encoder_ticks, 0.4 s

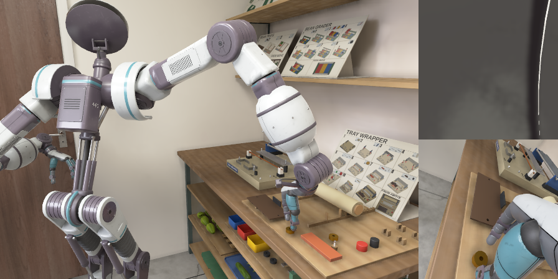R joints 65 125 -131 86 24 55 33, -78 -809 878, 0 0 -100, 95 31 0, 24, tips 21 27 153, 22 89 154, 9 54 92. L joints -25 31 34 130 98 -102 -63, 154 340 844, -37 -28 -89, -25 95 -19, 93, tips 21 -1 153, 30 -115 154, 6 -115 154. Torso joints 496. Base. Camera -1045 -810 1397, 93 27 -24, 28 -96 -2
2791,3470,560,3025,2321,2677,2424,24,21,27,153,22,89,154,9,54,92,1760,2395,2432,3527,3160,883,1333,93,21,-1,153,30,-115,154,6,-115,154,496,0,0,2048

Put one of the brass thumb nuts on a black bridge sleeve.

2820,3457,540,3015,2319,2667,2421,24,21,27,153,21,89,155,9,54,93,1760,2396,2434,3529,3162,883,1335,93,22,-2,153,30,-115,154,6,-115,154,495,0,0,2048
